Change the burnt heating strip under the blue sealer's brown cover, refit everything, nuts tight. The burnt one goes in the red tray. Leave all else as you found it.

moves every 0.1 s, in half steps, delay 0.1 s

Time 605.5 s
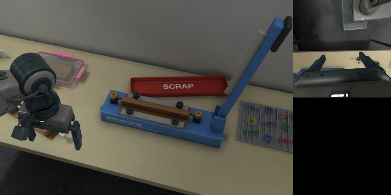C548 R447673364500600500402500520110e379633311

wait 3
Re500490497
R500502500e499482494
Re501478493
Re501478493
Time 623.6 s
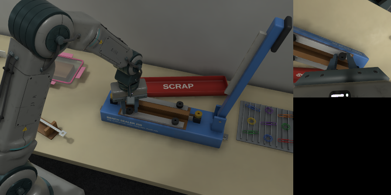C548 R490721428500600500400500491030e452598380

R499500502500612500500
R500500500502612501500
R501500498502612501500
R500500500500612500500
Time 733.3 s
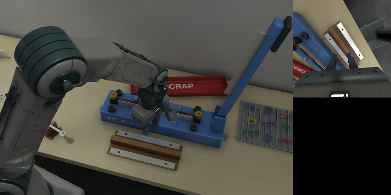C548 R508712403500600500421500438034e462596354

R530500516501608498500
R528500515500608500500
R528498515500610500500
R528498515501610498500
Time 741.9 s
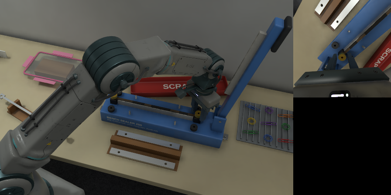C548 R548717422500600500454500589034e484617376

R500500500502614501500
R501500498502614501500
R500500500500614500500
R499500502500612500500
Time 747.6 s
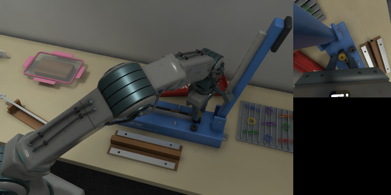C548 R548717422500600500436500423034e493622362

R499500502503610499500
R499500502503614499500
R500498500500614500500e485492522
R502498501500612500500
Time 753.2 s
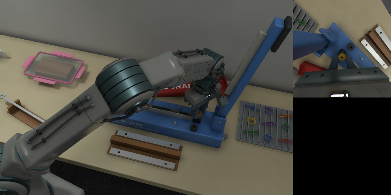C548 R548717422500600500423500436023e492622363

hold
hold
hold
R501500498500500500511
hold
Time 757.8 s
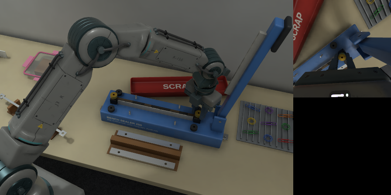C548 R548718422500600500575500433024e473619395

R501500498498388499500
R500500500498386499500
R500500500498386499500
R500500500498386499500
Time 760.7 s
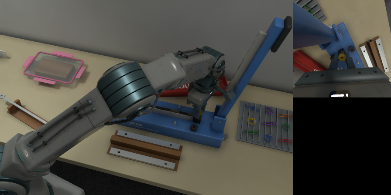C548 R548715422500600500438500422024e493622361

R466492497500518500500
R438490496500534500500
R413494493500548500500
R400498491500554500500
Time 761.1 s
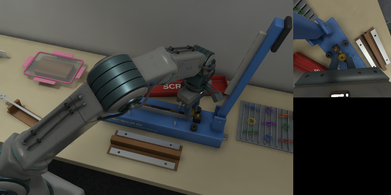C548 R538714421500600500425500434024e489617361

R402504492500552500500
R426518494502540501500
R453534496502526501500
R479544497499512502500
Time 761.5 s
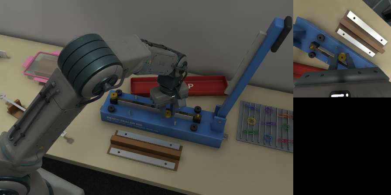C548 R520716420500600500407501462024e477606362

R494546499499504502500
R500534500
R500520500
hold
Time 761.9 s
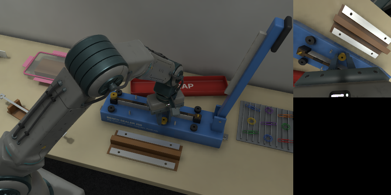C548 R519724420499600500406500466024e479608364

R500506500
hold
hold
R500506500500500500510
hold
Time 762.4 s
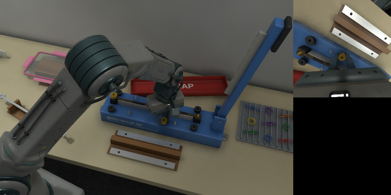C548 R519724420500600500406500466025e479609365

hold
hold
R500492500
R500476500
R497456501501504498500
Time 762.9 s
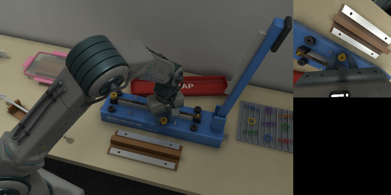C548 R519724420499600500406499466034e479609365

R494440504501514498500e471476487
R486446507500538500500
R477468511500570500500
R467488518500592500500
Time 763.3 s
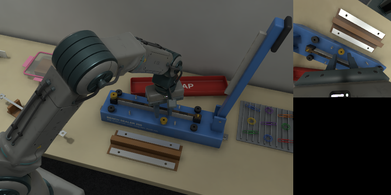C548 R517714420500600500402500479034e473604363

R462496520502602501500
R460498519502606501500
R462498520500608500500
R462498520500608500500
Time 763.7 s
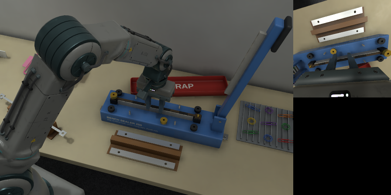C548 R510712424500600500412500548034e465600369

R462498520502608501500
R460498519503608499500
R460498519501606498500
R462498520500606500500e472494518
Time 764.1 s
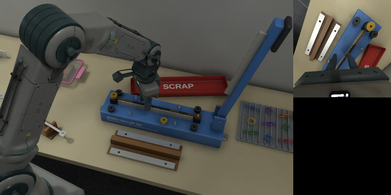C548 R502712428500600500473500596034e457598375

R462498520502608501500
R463500518502608501500
R460498519502606501500
R462498520502608501500
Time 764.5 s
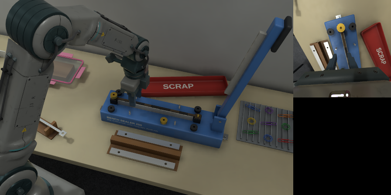C548 R493712432500600500549500587034e450597379

R462498520502608501500
R462498520500608500500
R460498519500606500500
R460500519502606501500
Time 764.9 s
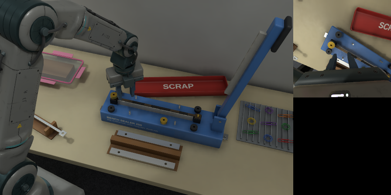C548 R485711437500600500596500526034e443596383

R463500518502608501500
R468498516500592500500
R477500511500566500500e449506529
R483500508500546500500e432512541
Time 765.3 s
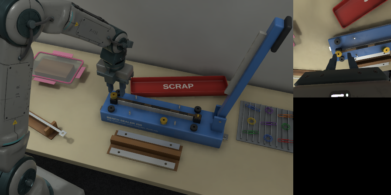C548 R478711441500600500589500454034e436596386

R490498507500524500500e451510530
Re482504511
hold
R500500500500500500500
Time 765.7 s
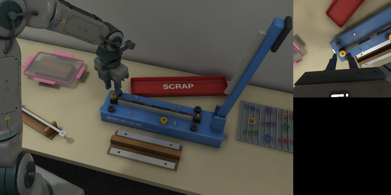C548 R475711442500600500577500436034e426598392

hold
R500502500
R501508498
R499516497e495506511
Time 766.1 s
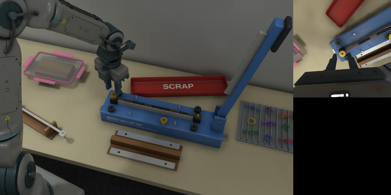C548 R475711442500600500577500436034e426598392

R497524497e489512519
R496526498e486514525
R498522499e490512522
R500514500e492510516
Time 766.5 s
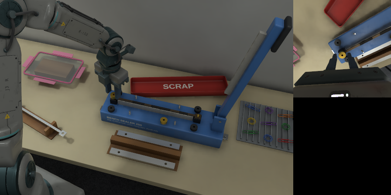C548 R475715441500600500577500436034e425600395

hold
R500502500
hold
hold
R500500500500500500466
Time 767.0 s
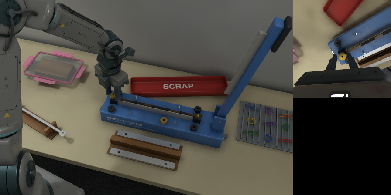C548 R475717441500600500577500436034e424601397

hold
hold
hold
R499500502500476500500
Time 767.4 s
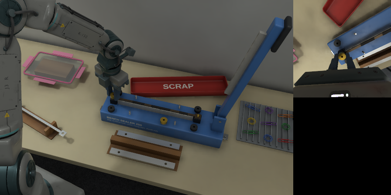C548 R475717441500600500577500436024e424601397

R500500500500432500500
R499500502500398500500
R499500502500388500500
R499500502500388500500
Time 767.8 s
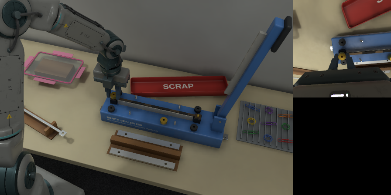C548 R475717441500600500599500483023e427600395

R497500501500386500500
R497500501500386500500
R497500501500388500500
R497500501498388499500
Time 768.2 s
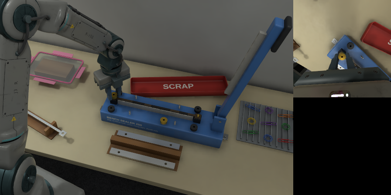C548 R476717441500600500579500561023e433598392

R496500500498386499500
R496500500500386500500
R496500500500388500500
R496500498500388500500
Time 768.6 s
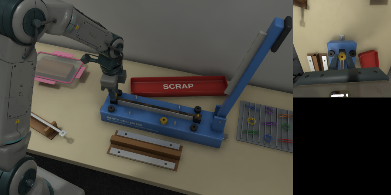C548 R476717441501600500509500600023e437598389

R496500498497386501500
R496500498497386501500
R496500498497388501500
R497500497497388501500
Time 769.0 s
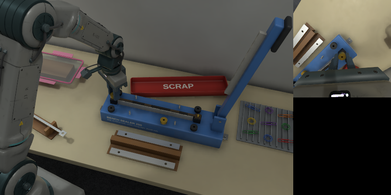C548 R475717442500600501432500574023e442597386

R497500497498388499500
R497500497498388499500
R497500497496386498500
R497500497496386498500
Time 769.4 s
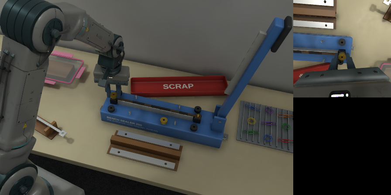C548 R475717442500600501400500501023e447598383

R498500495496388498500
R500500496498388499500
R500500496498388499500
R500500496498388499500e534506485
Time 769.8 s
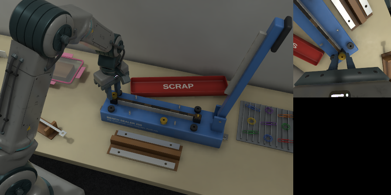C548 R475717442500600501432500427023e452598380

R500500496498388499500
R501500498498388499500
R501500498498386499500
R501502498498386499500
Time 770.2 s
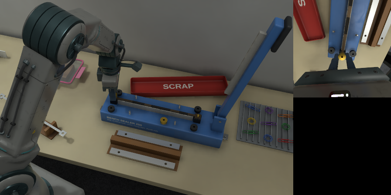C548 R475717441500600501507501400023e458599377

R501502498498388499500
R501502498496388498500
R501502498496388498500
R500502500497412501500
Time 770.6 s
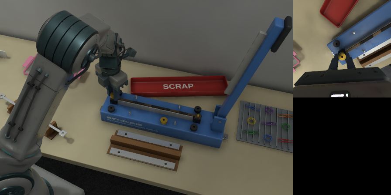C548 R475717441500600500578500438023e465602373

R500502500497456501500
hold
hold
R500502500500502500511
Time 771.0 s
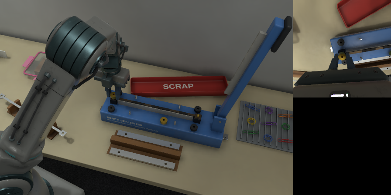C548 R475717441500600500593500464023e469604372

hold
hold
hold
R500500500500508500500
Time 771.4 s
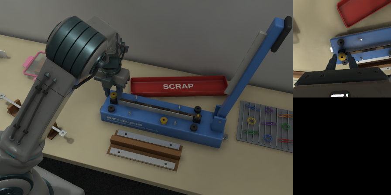C548 R475717441500600500593500464034e469604372

R500500500500546500500
R498500499500588500500
R498498499501608498500
R500498500503612499500
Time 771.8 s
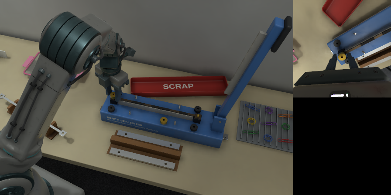C548 R475717441500600500569500428034e466602373

R500500500502612501500
R500500500502612501500
R500500500500612500500
R500498500500612500500
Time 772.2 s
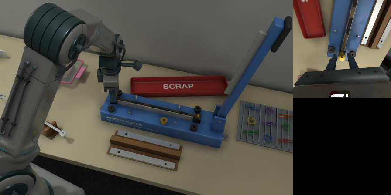C548 R475717441500600500505500400034e459600377

R500498500500612500500
R500500500501612498500
R500500500503612499500
R500500500502612501500
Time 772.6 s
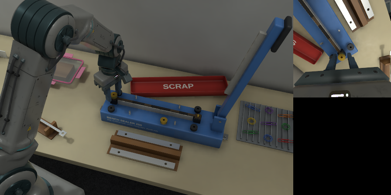C548 R475717441500600500423500436034e453598380

R500500500502612501500
R499500502500612500500
R500500500500612500500
R500500500502612501500
